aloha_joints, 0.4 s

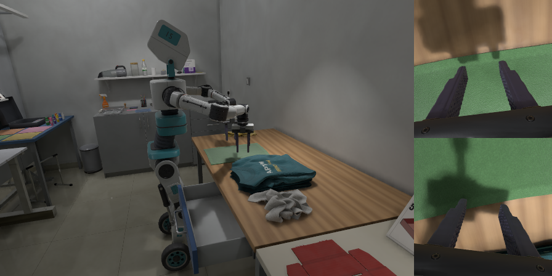R joints 73 55 -85 103 -102 84 -18, 448 -271 868, 0 0 -100, 92 -39 0, 54. L joints 85 8 -101 80 87 -78 -21, 464 -9 868, 0 0 -100, 100 -6 0, 53. Torso joints 396. Base. Camera -79 -1556 1381, 22 93 -29, 97 -24 -5
[1.484, 0.141, -1.757, 1.398, 1.522, -1.361, -0.358, 0.41, 1.266, 0.952, -1.477, 1.806, -1.782, 1.463, -0.308, 0.42, 0.396, 0.000, 0.000, 0.000]

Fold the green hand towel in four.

[1.465, 0.128, -1.796, 1.377, 1.509, -1.319, -0.364, 0.41, 1.240, 0.942, -1.503, 1.783, -1.809, 1.418, -0.557, 0.42, 0.395, 0.000, 0.000, 0.000]
